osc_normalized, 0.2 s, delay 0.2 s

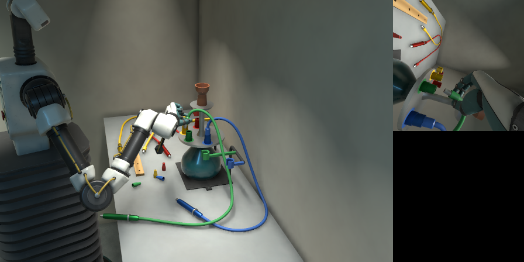R 526 -181 291, 93 20 -32, -17 98 13, 12, tips 14 32 125, 24 59 126, 6 58 125, -10 43 56, -22 42 50. Base. Camera -134 -1400 922, 45 78 -44, 87 -50 1

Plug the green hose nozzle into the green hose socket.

[0.018, 0.006, -0.056, -0.026, -0.178, 0.028, 0.99, 0.000, 0.000, 0.000, 0.000, 0.000, 0.000, 0.000, 0.000, 0.000, 0.000, 0.000, 0.000, 0.000, 0.000, 0.000, 0.000, 0.000, 0.000]
